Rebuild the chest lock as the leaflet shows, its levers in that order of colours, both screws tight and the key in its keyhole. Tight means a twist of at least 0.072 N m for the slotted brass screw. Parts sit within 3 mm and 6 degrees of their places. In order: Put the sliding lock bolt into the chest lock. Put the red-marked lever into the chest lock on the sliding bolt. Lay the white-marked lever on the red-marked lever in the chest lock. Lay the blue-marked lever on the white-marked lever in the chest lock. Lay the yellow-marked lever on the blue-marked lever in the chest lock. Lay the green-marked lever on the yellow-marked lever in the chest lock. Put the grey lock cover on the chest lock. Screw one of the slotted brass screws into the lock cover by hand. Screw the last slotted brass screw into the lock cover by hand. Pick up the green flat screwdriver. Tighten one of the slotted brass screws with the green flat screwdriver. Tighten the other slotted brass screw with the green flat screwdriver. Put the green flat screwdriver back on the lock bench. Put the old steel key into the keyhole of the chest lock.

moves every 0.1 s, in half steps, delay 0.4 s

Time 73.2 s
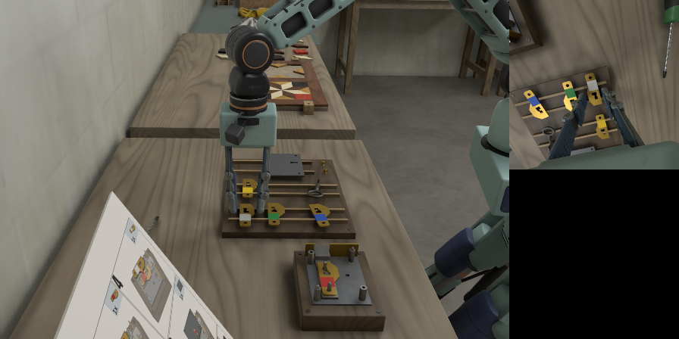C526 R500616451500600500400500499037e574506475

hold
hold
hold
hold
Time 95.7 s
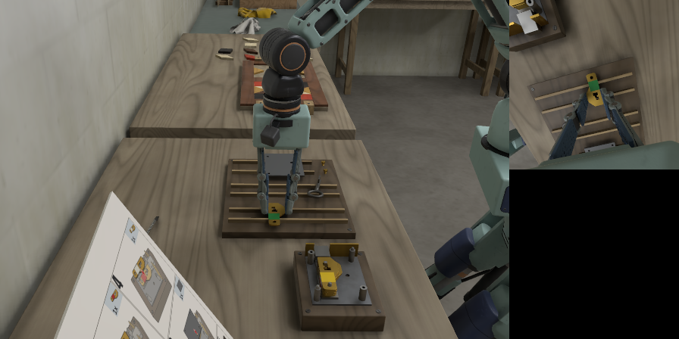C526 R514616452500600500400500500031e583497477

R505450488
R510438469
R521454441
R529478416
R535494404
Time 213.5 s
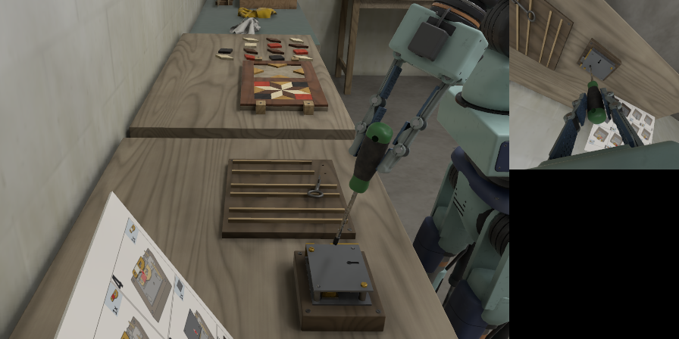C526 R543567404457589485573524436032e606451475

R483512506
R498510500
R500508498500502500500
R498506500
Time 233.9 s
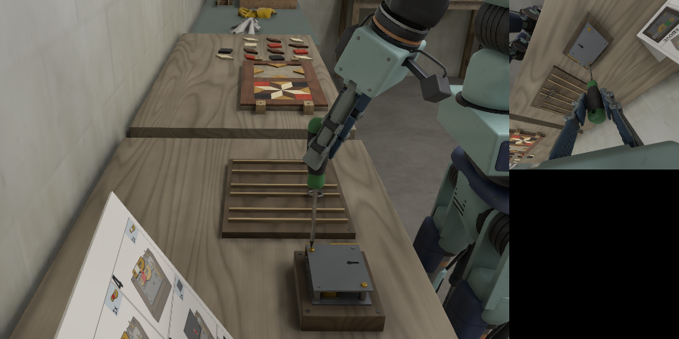C526 R527569410466591524442500418032e573464467

R500474500
R500492500502498500500
hold
R500500500
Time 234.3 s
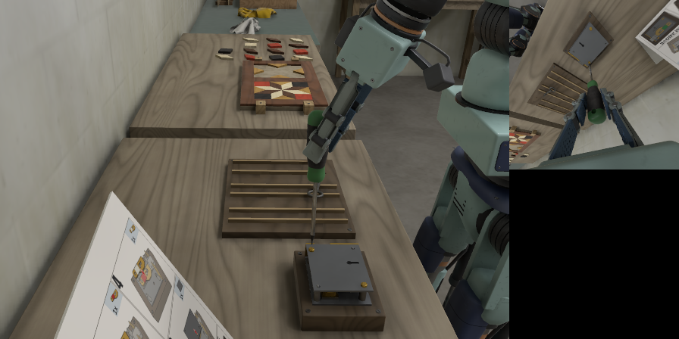C526 R527565410465591522447500415032e576462469

hold
hold
hold
R502498500
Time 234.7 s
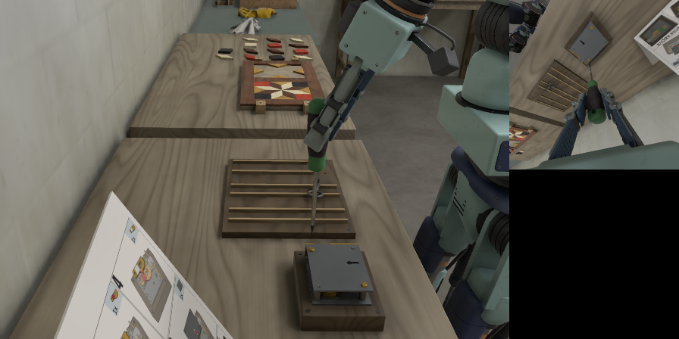C526 R526562410465591522449501414032e577461470

hold
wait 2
R476498515495462491500e505492545
R453498527492426483500e508490582
R445496532495414479500e487504587
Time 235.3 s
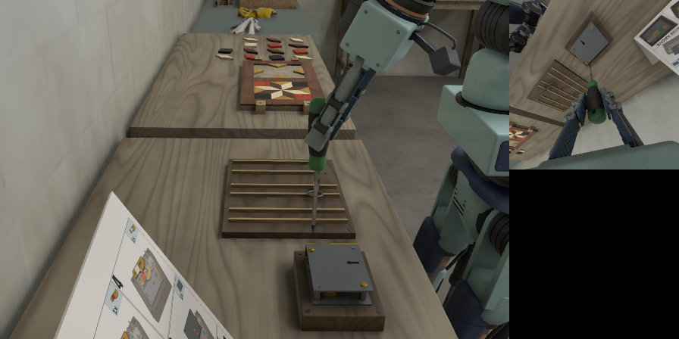C526 R527562410465591522449501414032e578460470

R445498518499414478500e452528580
R447502502503414478500e419552567
R450504495507414479500
R459506488511414481500
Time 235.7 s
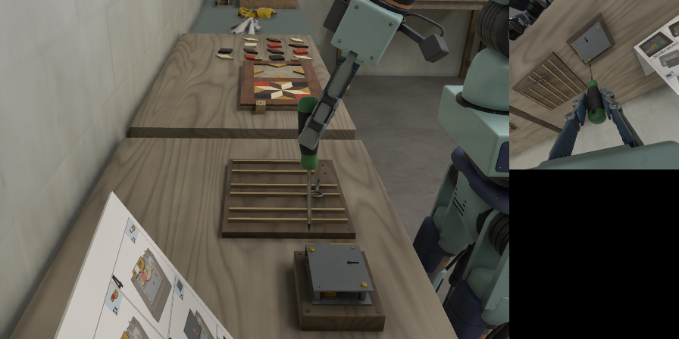C526 R522562413466594510474501403032e579459478

R468508481513412482500
R477510480516412484500e429572473
R482512483518416489500e441564459
R481518491520432491500
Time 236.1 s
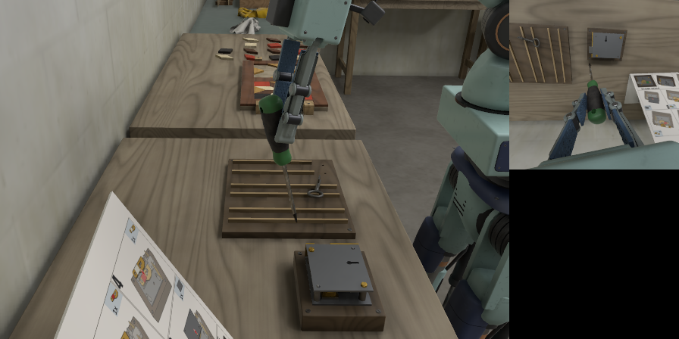C526 R511561414483598493538500408032e563469493

R474522498524448489500
R457532514527464492500
R443540528529472494500
R440542538529474496500
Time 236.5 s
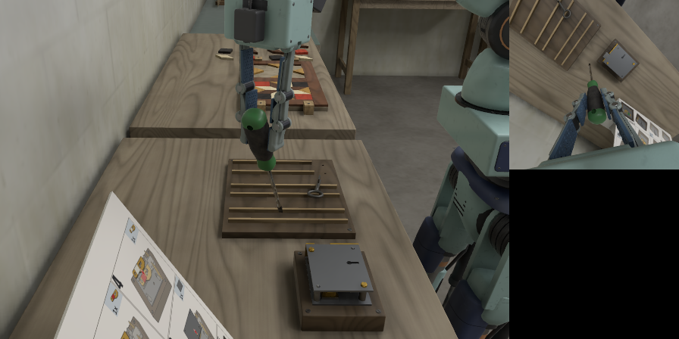C526 R505563410499600499587500450032e547485488

R442544540529476498500
R447546543531476498500
R449546545530476500500e487550462
R451548547530476502500
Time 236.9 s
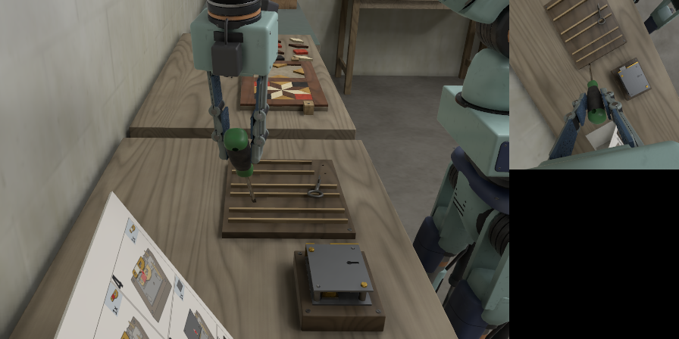C526 R496570413505598519598499480032e541496473

R454552552530476502500
R458552554528474504500
R459554557527474506500
R461554561529476506500
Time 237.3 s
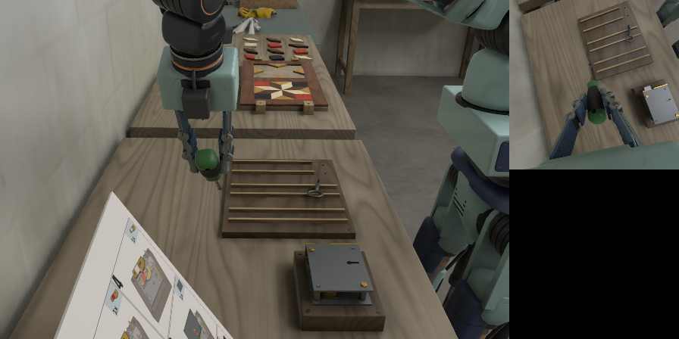C526 R484580422502591540600499498032e537507462

R462556565529476506500
R464556567527476508500e489524517
R465558570527476510500
R474558553525482510500
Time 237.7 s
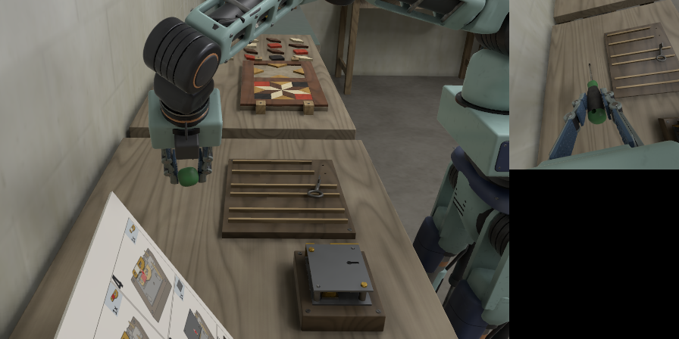C526 R475592434490580559599500517032e536514459

R485558534523488509500
R494558513521494509500
R498554500519498509500
R501538496513500506500
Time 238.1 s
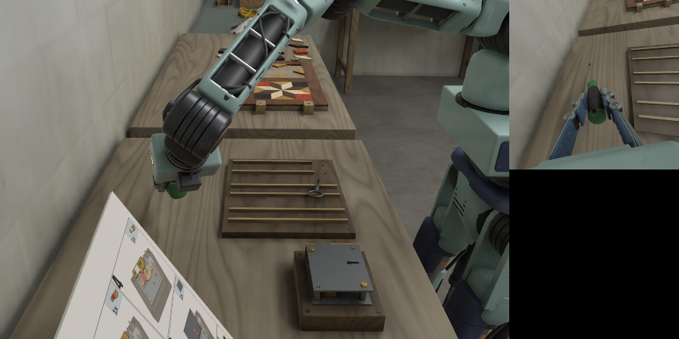C526 R466605449474565571594500534032e534520461

R503522496508500503500
R502510500
R500502500500498500518
R500500500
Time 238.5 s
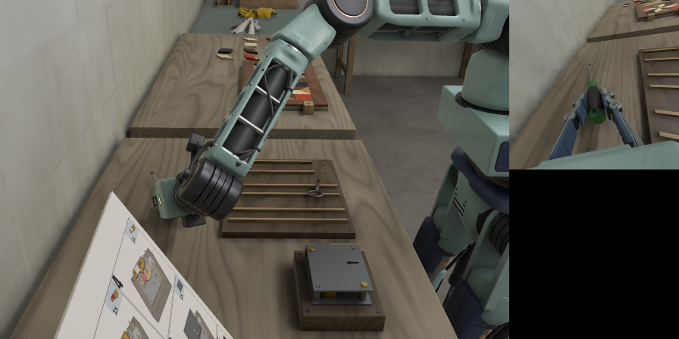C526 R464618454466551579592500539032e534532454

hold
hold
hold
hold
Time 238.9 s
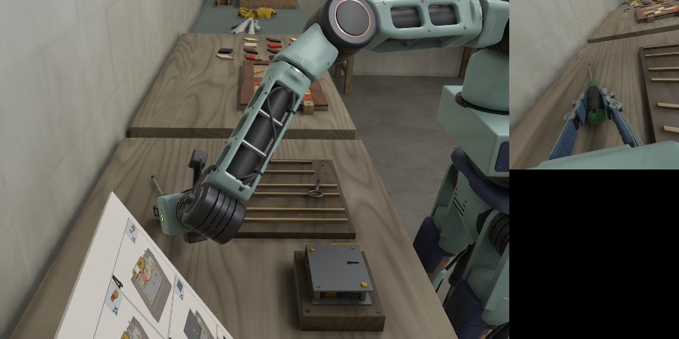C526 R464621453465547581592500540033e534536452

R500498502477502491494e487468547
R500496502456500481500
R497490506449500478500
R500494502447500476500
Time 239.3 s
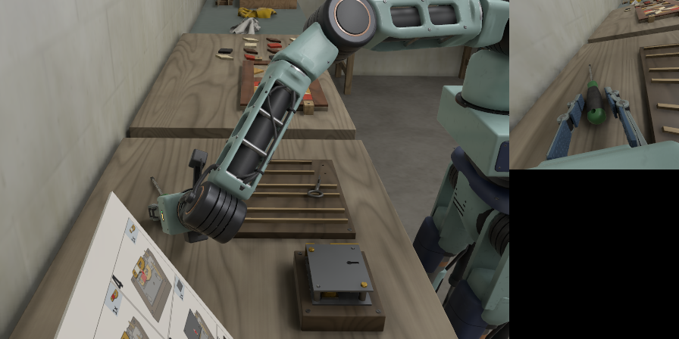C526 R464621453465547581592500540050e534536452

R500494500447500476500
R500494502447500478500e498476607
R499498504447500478500
R499500504447500476500
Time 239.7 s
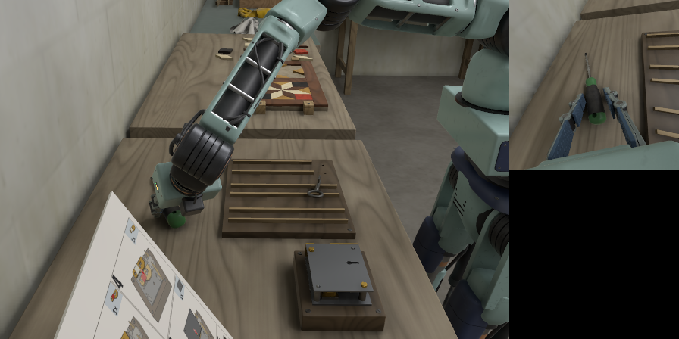C526 R464620453473574562592500540044e531525466

R497502504447500476500
R497502504447500478500
R499506504447500478500e507558576
R499506504449500476500
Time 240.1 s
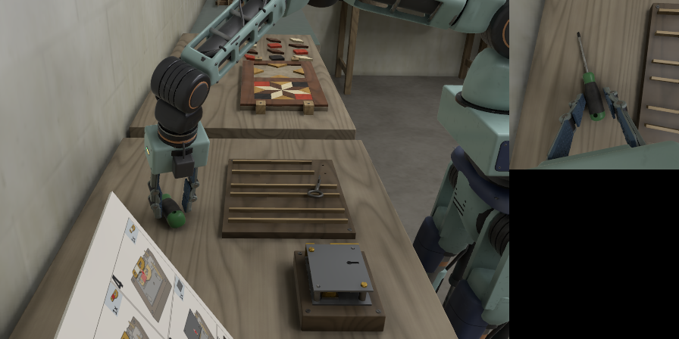C526 R465619454488595528592500540044e531519488

R501508504449500476500
R502508502451500479500
R502506502470500487500
R500502500490500497474
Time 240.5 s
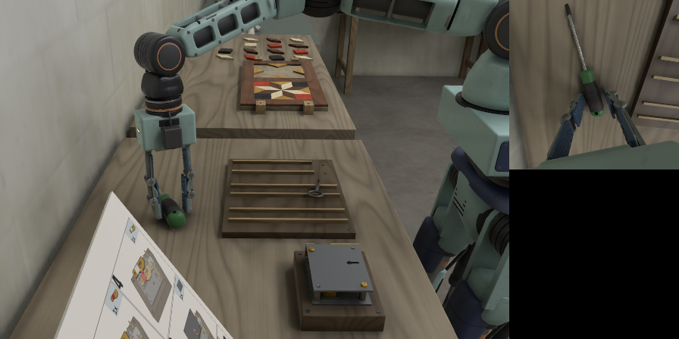C526 R464619454505599488591500540044e533527506

hold
hold
hold
hold
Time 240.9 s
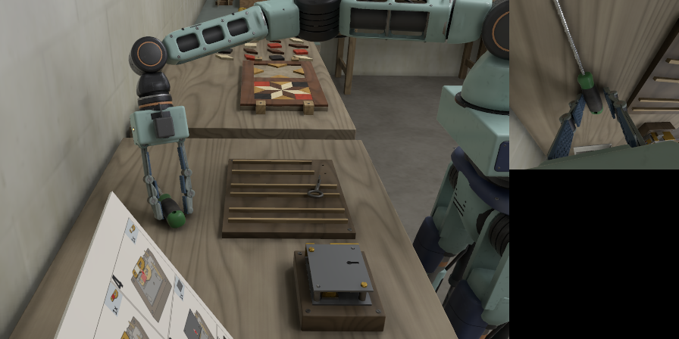C526 R464620455517590461591500540044e533540512

hold
hold
R493478479500508500500
R487458452500518500500
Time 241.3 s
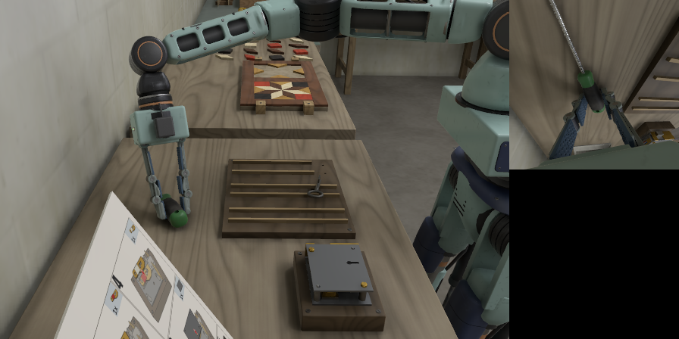C526 R464620454517591461591500540033e533540512

R481464422502528500500
R474486403500534500500e488494458
R471500395498538500500e485502449
R471502393498540502500e486498447
R471498397500540502500e490496444
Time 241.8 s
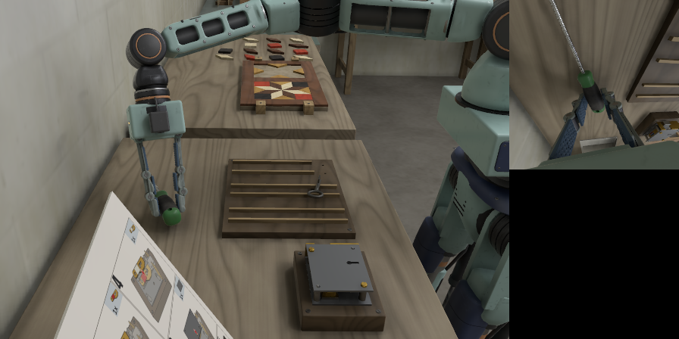C526 R462614447513591460595500532033e533538510

R474502403500536502500
R482520433500524502500
R489532466500512502500
R495528491
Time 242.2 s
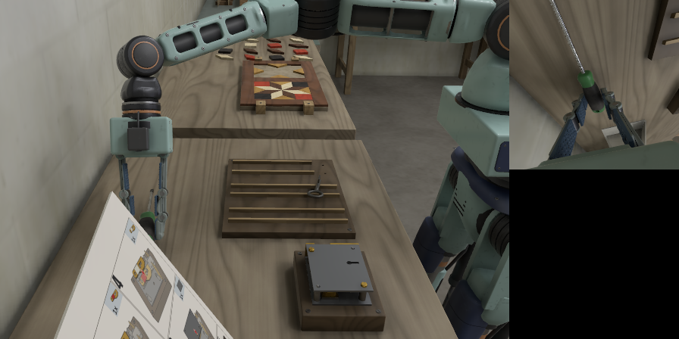C526 R456614424502591458600499504033e530537499

R498518500
hold
R500502500500500500513
hold
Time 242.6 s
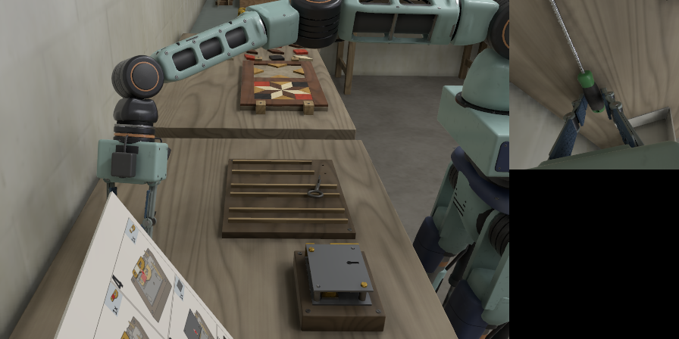C526 R453619412495591458599500488033e529538488

hold
R500500500
hold
hold
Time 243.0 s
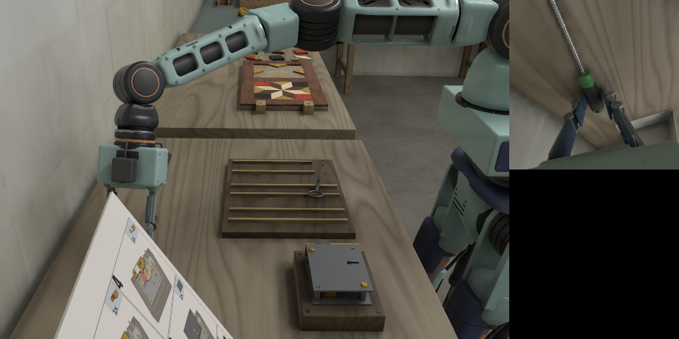C526 R453620412495591458599500488041e529539488

R500480500
R502458500500500500497
R508430499
R521418497504502501500
R550434489510504498500e511432522
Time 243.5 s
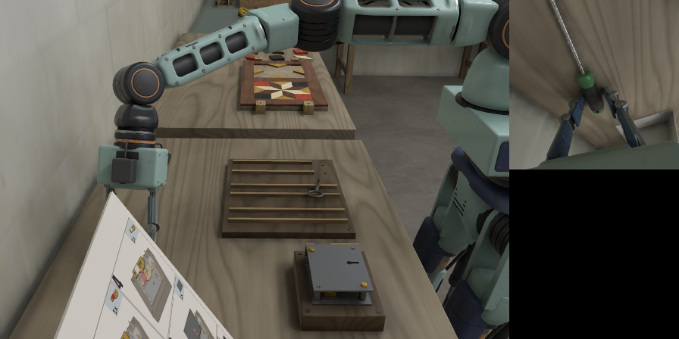C526 R453620412495591458599500488046e529539488

R583464484517506496500e513432522
R598484490519508497500
R598490505523508495500
R595494524534506491500
